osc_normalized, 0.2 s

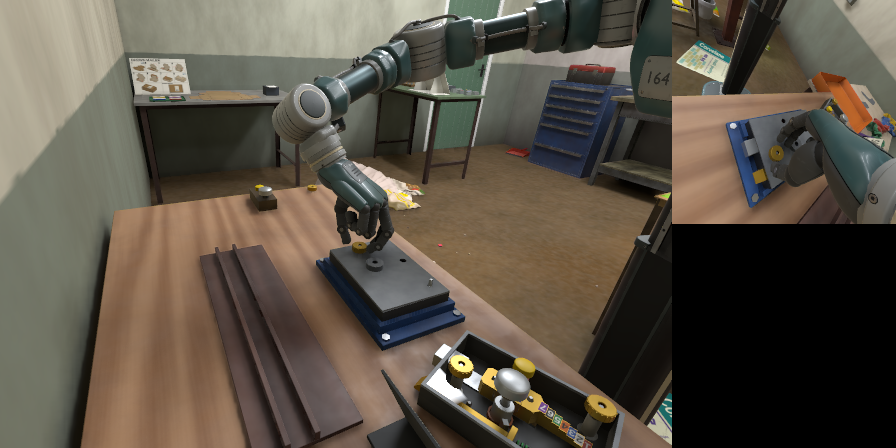R 524 -64 67, 1 1 -100, -83 55 0, 31, tips 15 24 124, 24 69 125, 6 70 125, -10 40 66, -21 39 60. Base. Camera 667 450 361, -17 -88 -45, -98 17 4

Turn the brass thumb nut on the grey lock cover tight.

[-0.009, 0.000, -0.005, 0.002, 0.008, 0.655, 0.37, 0.000, 0.000, 0.000, 0.000, 0.000, 0.000, 0.000, 0.000, 0.000, 0.000, 0.000, 0.000, 0.000, 0.000, 0.000, 0.000, 0.000, 0.000]
